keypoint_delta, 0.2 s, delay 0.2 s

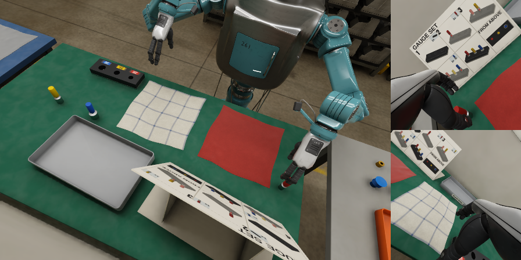R -77 512 680, 0 100 0, -47 0 -88, 96, tips 15 -12 123, 21 106 124, 4 106 125. L 345 563 245, 0 100 1, 45 0 89, 62, tips 15 -8 125, 21 -85 125, 4 -85 125. Base. Camera 686, 8 84 54, 100 -9 0

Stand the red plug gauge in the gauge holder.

R500500500 L525510472499501505502501494t500500500i500500500m500500500
